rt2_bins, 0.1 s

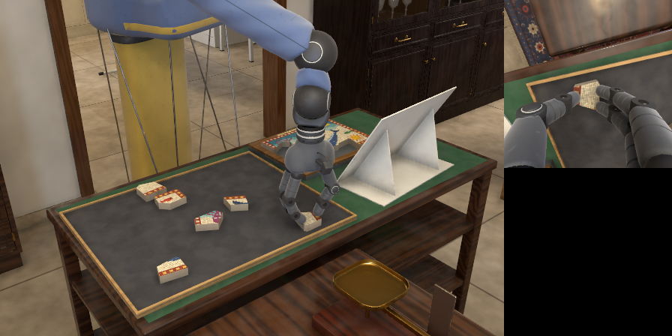R 906 -588 47, 0 0 -100, -59 -80 0, 25, tips 0 -25 178, 15 22 179, -15 24 179. Camera 1422 -1536 710, -51 73 -46, 82 57 -2

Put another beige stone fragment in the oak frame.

0 128 128 128 128 128 128 237 128 137 125 128 123 126 128 121 126
